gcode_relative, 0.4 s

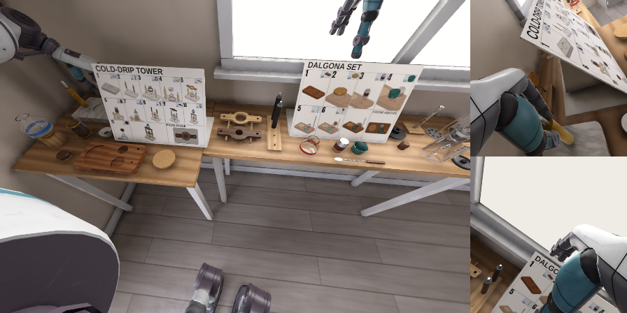R 782 -78 382, -1 1 -100, 94 34 0, 119, tips 21 -14 152, 30 130 154, 6 130 155. L 607 804 134, -1 0 -100, -55 83 1, 10, tips 23 -36 153, 24 -77 154, 9 -56 78. Base. Camera 220 24 555, 52 19 -83, 35 -94 0

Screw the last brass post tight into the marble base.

T2 G91 G1 X-1.6 Y2.1 Z0.6 A0.5 B-0.3 C33.4 S14.4
T2 M100 (thumb) -1.1 4.5 0.4
T2 M100 (index) -0.9 -5.0 0.2
